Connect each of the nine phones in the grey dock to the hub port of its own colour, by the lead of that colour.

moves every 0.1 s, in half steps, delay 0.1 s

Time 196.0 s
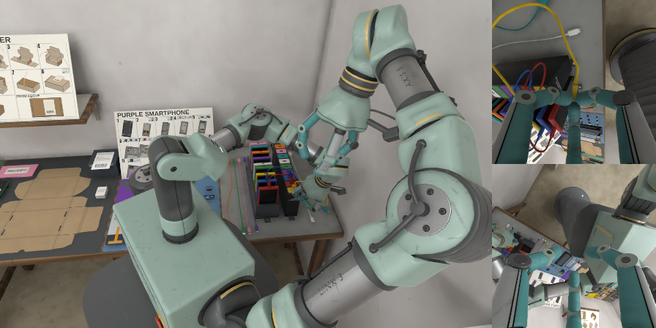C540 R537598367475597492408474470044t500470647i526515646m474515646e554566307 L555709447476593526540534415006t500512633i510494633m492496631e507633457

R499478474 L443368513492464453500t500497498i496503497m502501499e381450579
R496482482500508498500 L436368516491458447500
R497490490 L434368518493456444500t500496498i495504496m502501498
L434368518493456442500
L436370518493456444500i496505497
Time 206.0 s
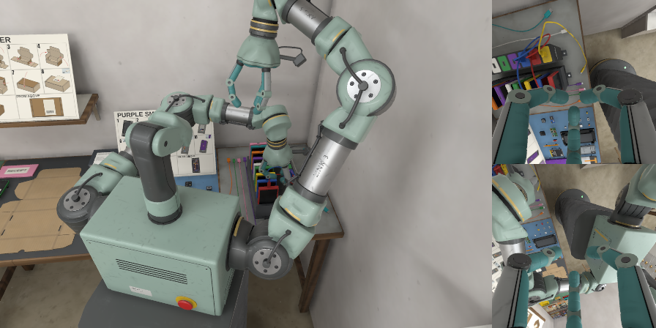C540 R507595416486597479446475420044t500470647i526515646m474515646e555566379 L531684444512599504538499407019t500518632i515491632m485491633e453623450

R633546560500494504500t500504499i496498499m503498499 L475618479502566530500
R620554572503486510500t500503500i498499500m502499500 L478622485501552522500e531570492
R590564589507472521500t500503499i496498499m503498499 L481630492500532514500
R558576606510460533500t500507498i492495497m508495497 L482634500
R533584621513450541500t500502500i498499500m501499500 L485638506500506502500
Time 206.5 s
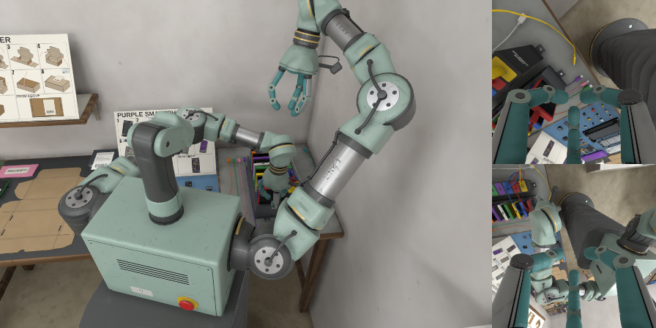C540 R530605429481596479455472415035t500475646i522513646m478513646e565574381 L526708441496600502501502400019t500518632i515491632m485491633e460634448

R522588626514444547500t500498501i502501501m498501501 L487636508
R515586621514444547500m496502502 L489622505
R512580611514448545500 L490600503
R508560582512460533500 L492568501
R503540554509474523500 L494538499
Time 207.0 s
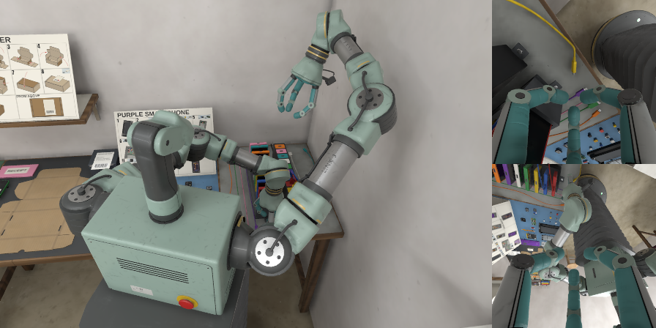C540 R534622453461589475496472404035t500475647i522513646m478513646e569588399 L524733443495600502499502400019t500518632i515491632m485491633e460650448

R499520526505486511500
hold
hold
hold
hold
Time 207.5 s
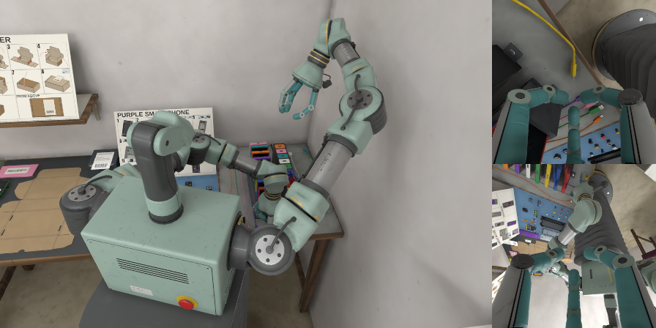C540 R534625458457586474507475403036t500475647i522513646m478513646e567593406 L524736442496600503499502400019t500518632i515491632m485491633e460654448

hold
hold
R494496497 L496496499
R489496495 L494496499
hold
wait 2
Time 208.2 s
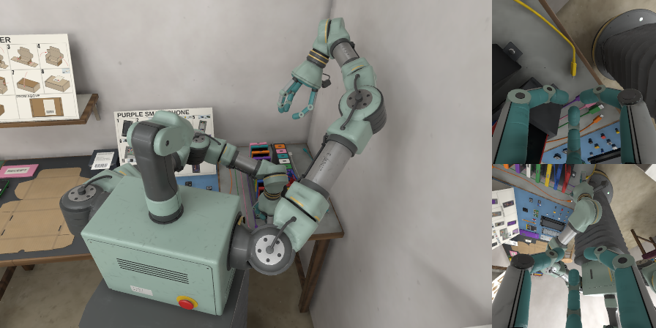C540 R534625459457586474507475403036t500475647i522513646m478513646e567593406 L524736443496600502499502400019t500518632i515491632m485491633e460654448

hold
L498500498
L503514496500502500500
L509532491500506500500
L515548488500508500500
L516556486500510500500
L513550488
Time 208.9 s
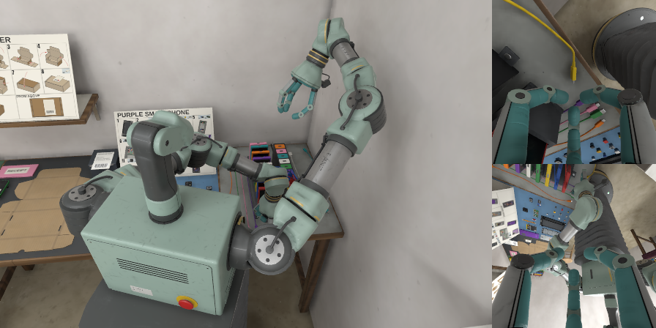C540 R534625459457586474507475403036t500475647i522513646m478513646e567593406 L525740442495600502497502400019t500518632i515491632m485491633e462656446

L507542491
L501532496
L498528496
L496518499
hold
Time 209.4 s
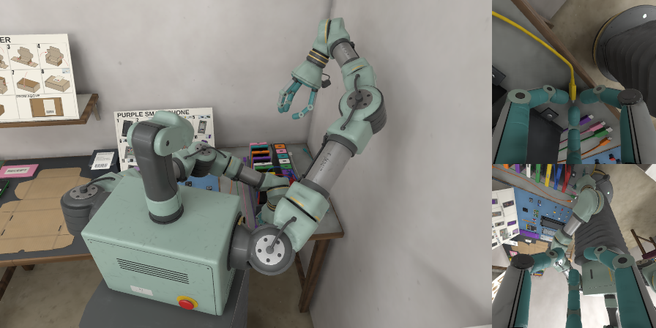C540 R534625459457586474507475403036t500475647i522513646m478513646e567593406 L527749441495600502494502400019t500518632i515491632m485491633e465663443

L498502498
Lt500500501
Li501500501
Lt500500501
hold
Lt500500501
Li501500502
L496498499i502500502
Lt500497501i498502501m504502500
L496498499t500496501i496503501m504503500
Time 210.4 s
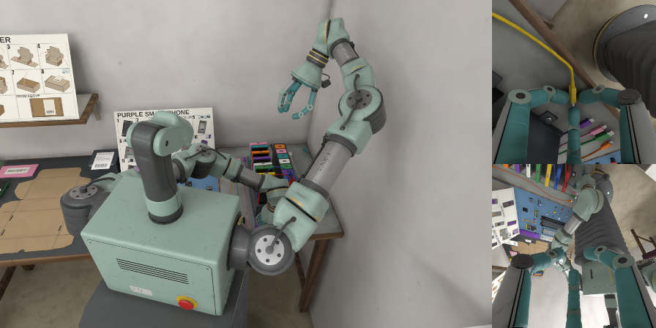C540 R534625459457586474507475403036t500475647i522513646m478513646e567593406 L527750441496600502494502400018t500517632i514491632m485491633e465663443

Lt500495500i496503500m504503500
L496498499t500498499i497502498m503502498
Lt500497498i496503497m505503497
Lm504502497
Li497502499m503501499
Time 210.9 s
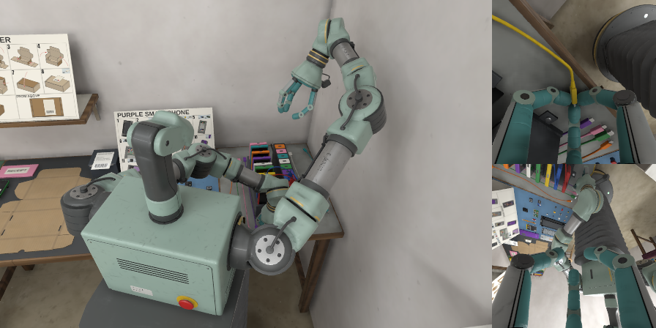C540 R534625459457586474507475403036t500475647i522513646m478513646e567593406 L527750441496600502494502400007t500512632i510494631m490495631e465663443

R496498497 L498496498t500499500i498501500m501500500
hold
Li498501499m501501499
hold
Li499501499
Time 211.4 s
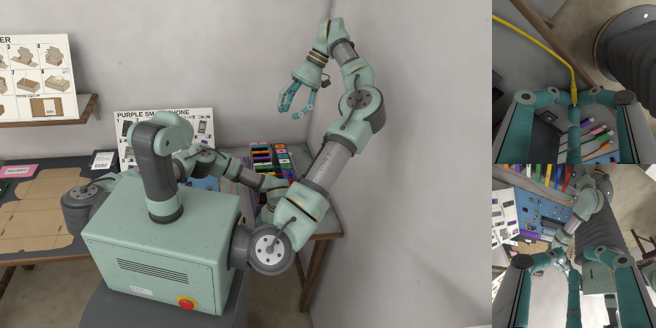C540 R534625459457586474507475403036t500475647i522513646m478513646e567593406 L527750441495600502494502400007t500512632i510494632m490494632e465663443

L498494498
L498488498
L496474499
L496458499
L494434501i498501498e492464515
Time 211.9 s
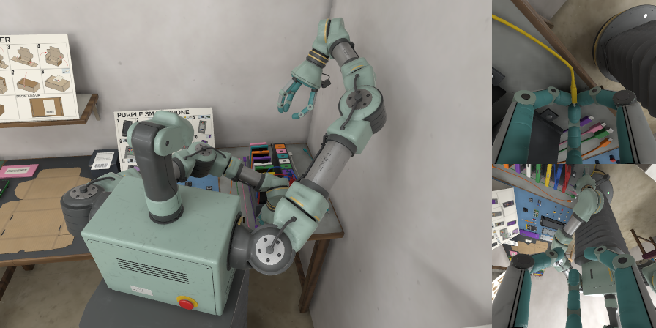C540 R534625459457586474507475403036t500475647i522513646m478513646e567593406 L527748441495600502494502400007t500512632i510494632m490495632e465663443

L492414503
L490400503
L490392503
L488386503500494496500t500498499i498502499m502501499
L486384504499486490500
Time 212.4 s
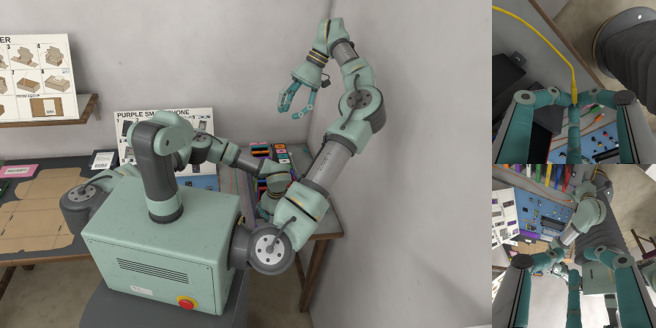C540 R534625459457586474507475403036t500475647i522513646m478513646e567593406 L526732442496600503494502400007t500512632i510494632m490495632e462652447

L483380506496470480500m502502499
L479376507492458471500t500498499
L475372509491446463500e402466551
L473370511491442461500m501501499
L473370509491438459500m501500500
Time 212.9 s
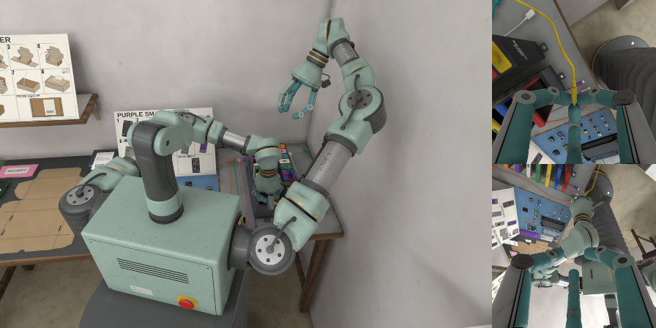C540 R534625459457586474507475403036t500475647i522513646m478513646e567593406 L523709443511599500517498402006t500512632i510494632m490495632e450640454

L475370509491438459500
L477372509491440457500
L477374507493442457500t500499500m501501499
L479382507498448456500i499501499
L479388507504452453500
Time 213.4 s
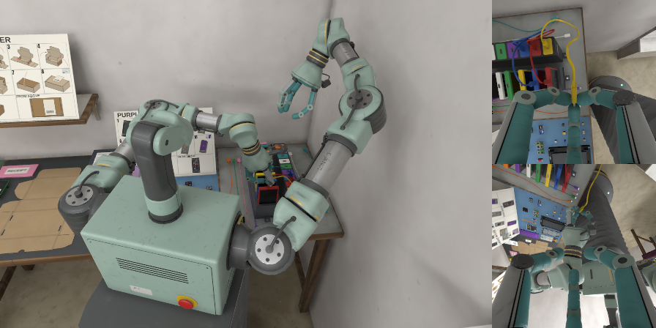C540 R534625459457586474507475403036t500475647i522513646m478513646e567593406 L520684445538592505552483416007t500512632i510494632m490495632e432635461

L482396504508458453500m500501500e443492509
L484400504512462452500
L484404502514464454500t500500499i499501499m499500500
L486406502516464454500i500501500
L486408502515466456500
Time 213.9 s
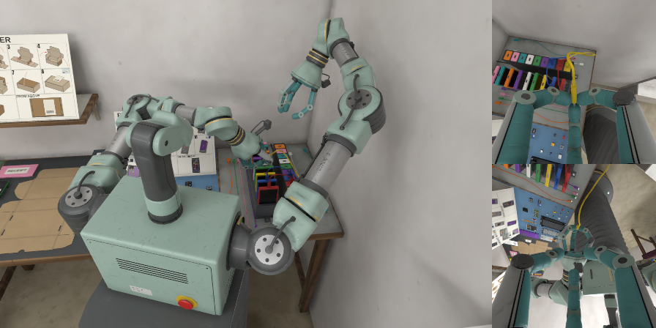C540 R534625459457586474507475403036t500475647i522513646m478513646e567593406 L518664447560576524566470431007t500512632i510494632m490495632e421631462

L488418501513470460500t500498500i498502499m502501499
L490436501510478468500i498502498m503501499
L492458501507486479500
L494476501504492487500t500498499i497502498
hold
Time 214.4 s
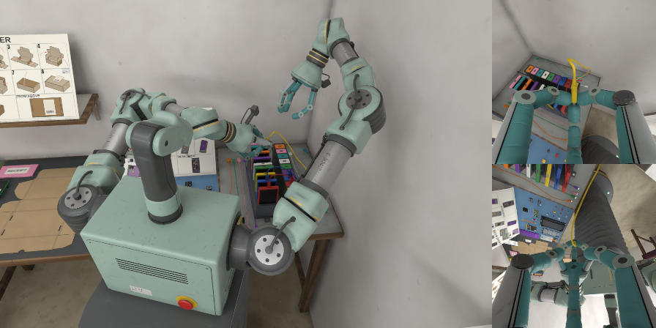C540 R534625459457586474507475403036t500475647i522513646m478513646e567593406 L516651448570559541569460440007t500512633i510494632m491495632e418627462

L498494498m501501499
Lt500499499i498501498
Li499501499
Lm500499500
hold
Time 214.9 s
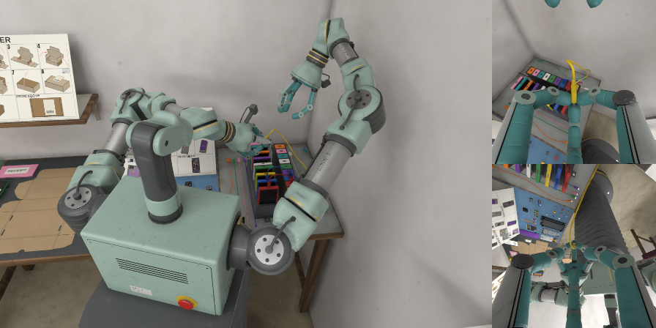C540 R534625459457586474507475403036t500475647i522513646m478513646e567593406 L516650448571557542569459440007t500512632i510494632m491495632e417626462

hold
R489504493499498504500t500504500i497498500m503498500 Lm500501500
R480510488497496510500t500505500i496498500m504498500 Lt500499500m501501499
R466524482494492517500t500505500 Li498501499
R453534476493490523500t500501500i499500500m501500500
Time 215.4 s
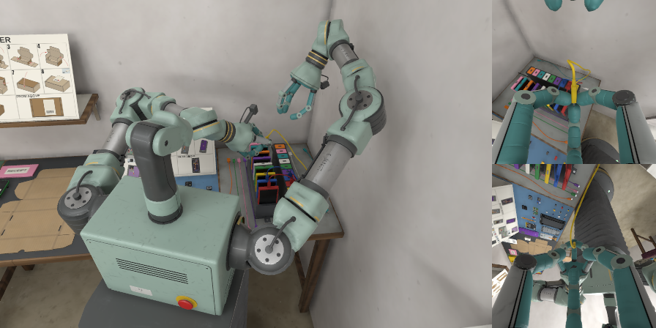C540 R532626458455585473509474404029t500478647i520511646m480511646e567594406 L516650448571557542569459440007t500512632i510494632m490495632e418626462

R450542472493490521500t500504498i495497498m505497498
R452544474496494517500t500501500i498499500m502499500 Li499501499
R465536478497496510500t500503499i497498499m504498499 Lm500501500
R476524485t500506498i493496497m507496497 Lt500500499
R485512490t500499501i501500501m499500501
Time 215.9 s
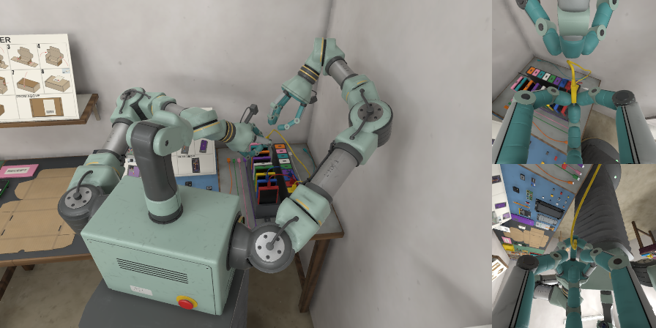C540 R524634454447578468517472405021t500482646i516509645m484509646e574602406 L517650448571557542569459440007t500512632i510494632m490495632e418626462

Rt500497501 Lt500501500m501500500
Lt500499500i498502499m502500499
Lt500498500m503501499
Lt500497499i497502498
Lt500498499i498502498m502501499
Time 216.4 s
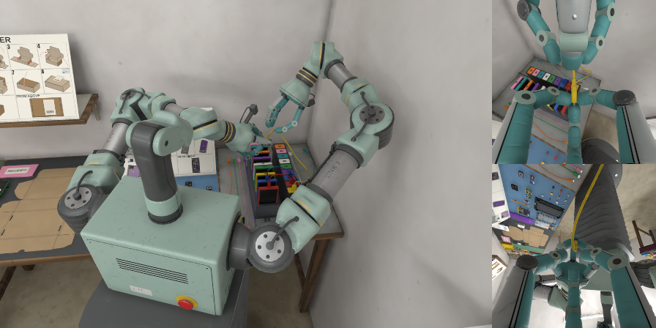C540 R523635453446578467517472406024t500480646i517510646m483509647e575604406 L516650448571557542569459440007t500512633i510494633m491495632e418626462

Lm501501499
R496500497t500504500i496498500m504498500
R493504495 Lt500499500
R491512491498502502500t500505500i496498500m504498500 Li499501499m501500500
R486524488496504502500t500502499i496498498m504498498e508514501 Lm500499500
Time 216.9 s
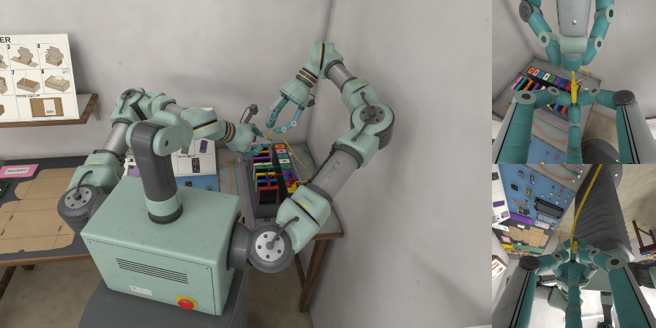C540 R523636453446578467517472406017t500483646i514508647m486508647e575604406 L516650448571557542569459440006t500512633i510494632m491495632e418626462

R484532484495504505500t500505498i492496496m508496496 Lt500500499
R484532484494504503500t500501500i498499499m502499499
R486526486496504502500t500504499i496498498m504498498 Li500501499
R489516489t500505498i494496497m506496497 Lt500499500m500501500
Rt500498501i503502502m497502502 Lt500498499i498502498m502502499
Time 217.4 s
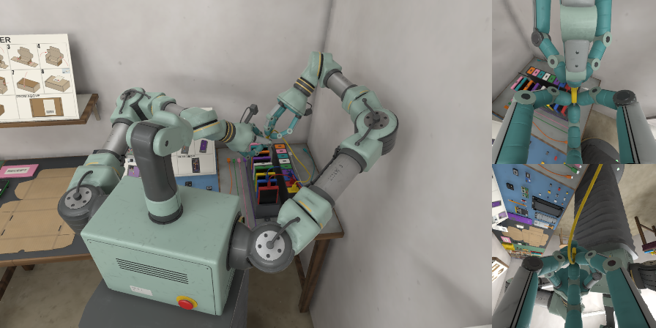C540 R521641451444576466515469406006t500488645i509505644m491505644e578607405 L517650448571557542569459440007t500512632i510494632m490494632e418626462

Rm495503503
Rt500500502i502501503m498501503
Rt500503501i499499502m502499502
Rt500505500i497498500 Lm501501499
Ri496497500m505497500
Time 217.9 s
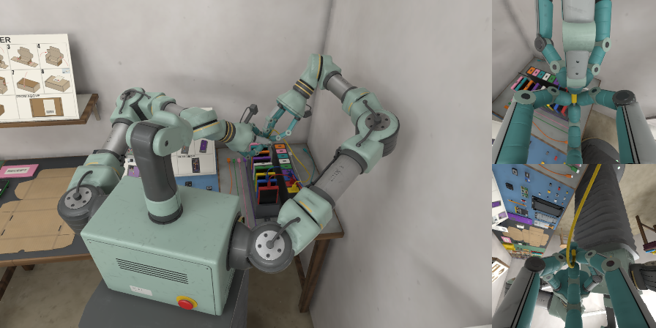C540 R520642450443575466515469406007t500489647i510506647m490506647e578608405 L516650448571557542569459440006t500512632i510494632m491495632e417626462

Rt500500499i495497500m500500499
Rt500501500i499500500m502499499 Li498501499
Rt500505498i495498497m507496496
Rt500508497i493496495m510494495
Lt500499500
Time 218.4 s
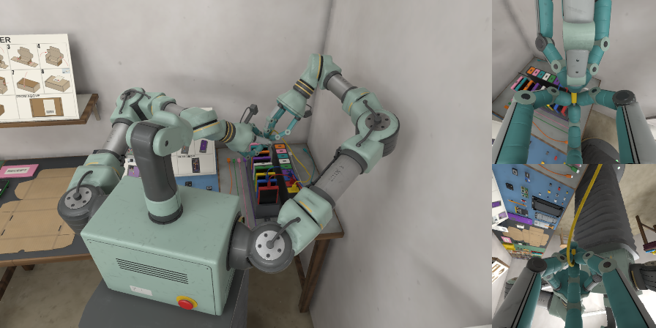C540 R520642450443575466515469406002t500491647i507504647m492505647e578608405 L516650448571557542569459440006t500512632i510494632m491495631e418626462

hold
hold
Li499501500m501500500
Lt500500499i500500499m501500500
Lt500502500i501499500m499499500
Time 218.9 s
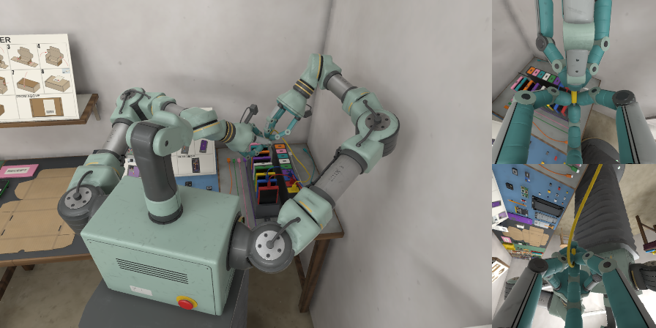C540 R520642450443575466515469406000t500492646i507504646m494503646e578608405 L517650448571557542569459440007t500512633i510494633m490495632e418626462

Lt500503500i503499500m497499500
Lt500504500i504498500m496498500
Lt500505500i505497500m495497500
Lt500504500m496497500
hold
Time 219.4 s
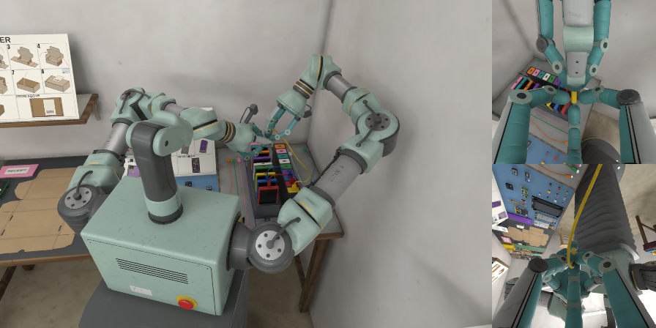C540 R520642450443575466515469406000t500492646i507504646m494503646e578608405 L517650448571557542569459440017t500517632i514491632m486492632e418626462

hold
Li501500500
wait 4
R500494500
R504486503
R511478511500502498500 L496498499
R521472520501504494500 L494500497498498502500
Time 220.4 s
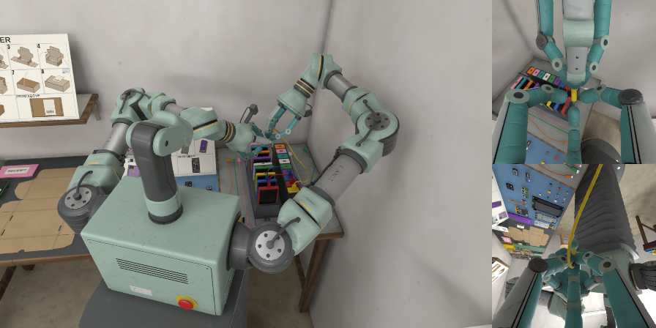C540 R521641451443575466515469406000t500492646i507504646m494503646e578607405 L517650448571557542569459440021t500519632i516490633m484491632e418626462

R520488534504510483500 L481506496493490505500
R512518549508518467500 L465518496483480508500
R502554562512526452500 L445530495473468513500
R491582572517532439500 L425542495462456519500
R485598576518536433500 L413548495456448522500
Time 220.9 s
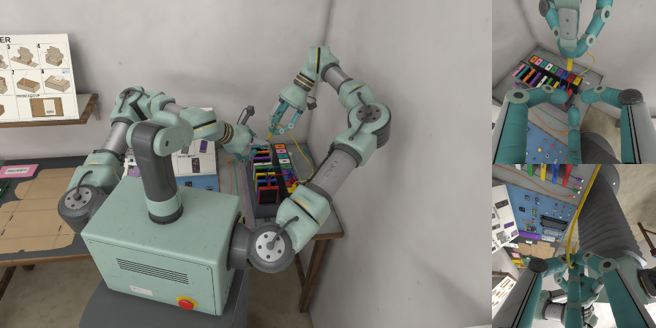C540 R525644460454585475500472404000t500492646i507504646m494503646e574604407 L511654448563564543576457452021t500519632i516491633m484491632e417625462

R482606579520538431500 L404552494453444524500
R481610575520538433500 L404554494451442526500
R483612571519536439500 L403556494451442526500
R485614556516530450500 L404556494449440527500
R489618540512520464500 L403556494449440527500
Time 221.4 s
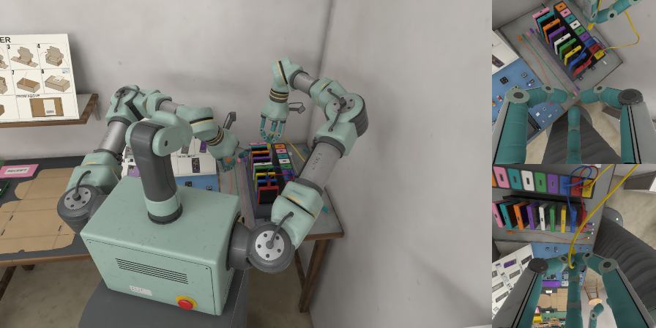C540 R523665475492599492468490406000t500492646i507504646m495503646e563604416 L493665447536585538593462497021t500519632i516491633m484491632e414624462

R493620521507512479500 L405556496449442527500e459550509
R497618508 L405556496451442526500
R498604500 L409554497453444524500
R500582498 L413552497455446524500
R500556496 L427544497462454519500
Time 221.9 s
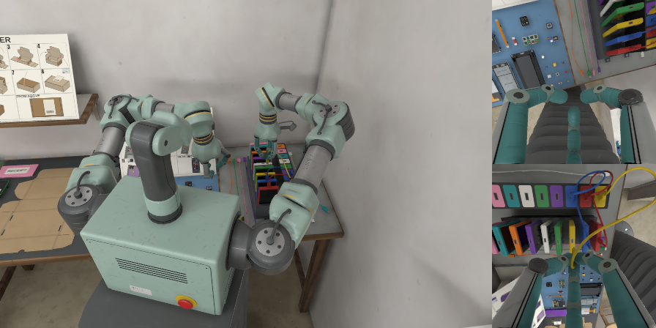C540 R522688479504600496461498408000t500492646i507504646m495503646e558613424 L474677447510598515589485542021t500519632i516491633m484491632e407633463

L445532497472468516500
R498514496 L465518496483480510500
hold
hold
hold
